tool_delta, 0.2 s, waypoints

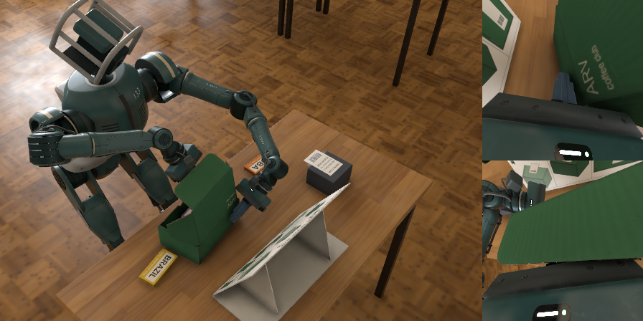R -112 1135 1068, 56 83 -6, -48 27 -83, 0. L -21 1266 1041, -64 59 -50, -62 -1 79, 0. Base. Camera 1331, 0 70 72, 100 0 0

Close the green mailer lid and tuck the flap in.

R494500499 L499498498500500500501 B500500500
